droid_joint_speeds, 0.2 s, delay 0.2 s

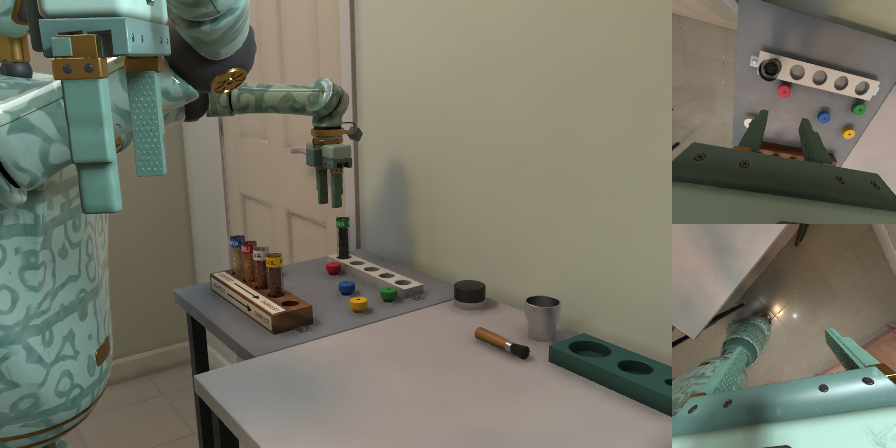R joints 122 -14 64 103 0 148 19, 347 -453 1192, 0 0 -100, 0 -100 0, 110. L joints 120 70 -113 84 131 -105 76, 498 490 965, -1 -1 -100, 50 -87 1, 44. Torso joints 273. Base. Camera 466 -880 1261, 3 97 -25, 100 -4 -3

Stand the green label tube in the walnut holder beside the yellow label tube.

[0.00, 0.00, 0.00, 0.00, 0.00, 0.00, 0.00, 0.00, -0.23, -0.15, 0.06, -0.49, -0.02, 0.16, -0.41, 0.60, 0.000, 0.000, 0.000, 0.00]
